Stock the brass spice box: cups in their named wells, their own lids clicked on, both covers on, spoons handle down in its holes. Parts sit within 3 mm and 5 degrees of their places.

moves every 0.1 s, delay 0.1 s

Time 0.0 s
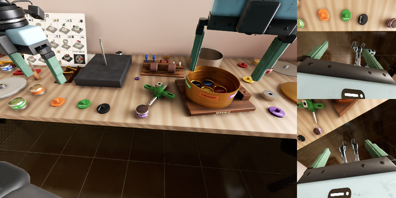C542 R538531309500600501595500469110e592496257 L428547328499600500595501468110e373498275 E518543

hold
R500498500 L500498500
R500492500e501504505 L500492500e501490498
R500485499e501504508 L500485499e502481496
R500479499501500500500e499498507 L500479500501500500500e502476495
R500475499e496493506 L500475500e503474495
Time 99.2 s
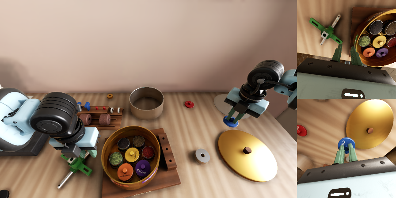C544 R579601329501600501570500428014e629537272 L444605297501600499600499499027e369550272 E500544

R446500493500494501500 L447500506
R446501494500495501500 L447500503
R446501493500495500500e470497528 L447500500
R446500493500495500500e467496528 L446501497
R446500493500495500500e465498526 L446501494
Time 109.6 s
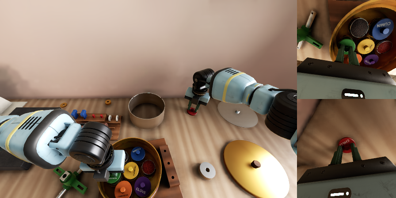C544 R562630369500600500586501449026e589556299 L469618285501600499600499500014e392562290 E500544

L500517500
R500500501 L500519500
R500496502 L500519500
R500489502 L499518500
R499474500 L499509500
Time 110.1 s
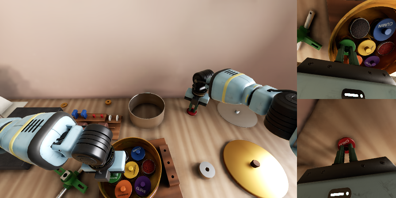C543 R561631369500600501586501449014e589556300 L469620286501600500600499500015e392563291 E500544

R496462497500499500500 L500500500499500500513e501497502
R491454491 L500498500
R486454482
R480460474
R475470468 L500497499
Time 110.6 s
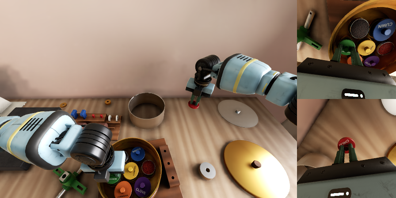C544 R557608363500600501587501450014e599543297 L469619285501600499600499500028e392562290 E500544

R471480463e510485495 L500490500
R468487460e507488496 L498482501
R467494459e503493498 L490473505
R467499459 L480469509
R467501458 L468476515
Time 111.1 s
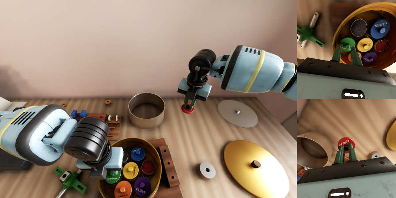C544 R542600345500600501587501450014e602538295 L467611286501600499600499500028e390558291 E500544

R467501458 L458487519
R466500459 L452495520
R466500459 L451499519
R467500459 L451501517
R468501459e479497508 L450500514
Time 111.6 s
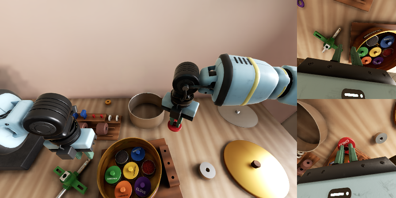C544 R524600322500600501587500450014e597538297 L445604296501600499600499500028e371551274 E500544

R468501459 L449500509
R467501459 L448500505
R468503460 L448501499
R471504463 L449500493
R479506473 L451500485
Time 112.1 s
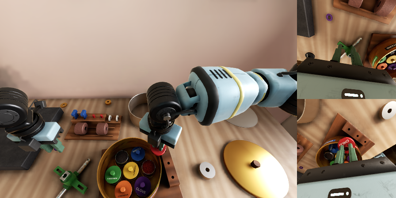C544 R506601300500600501587500450014e583538302 L418605300501600499600499500028e358547252 E500544

R487507483 L453500479
R495505493 L457500473
R499502498 L461500468
L465500463e501490444
L467500460
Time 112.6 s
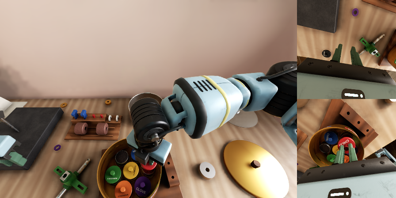C544 R500604292500600500587500450014e576540304 L393604288501600500600499500028e353540223 E500544

L470502458
L472506456
L474514459
L477522463e515491463
L482531472e510497478
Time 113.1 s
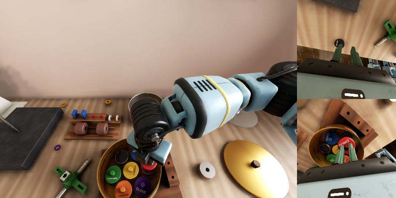C543 R500604292500600500587500450014e576540304 L376607266501600500600499500028e358533194 E500544

L488536483e503501494
L494530492
L499518497
L500508499
L500502500
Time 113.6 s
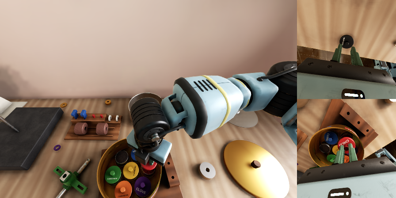C544 R500603292500600500587500450014e576540304 L371622257501600500600499500028e360533189 E500544

hold
hold
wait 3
R500508500 L500506500
R499517500 L501512500500500501500
R499526500e497512500 L501517500
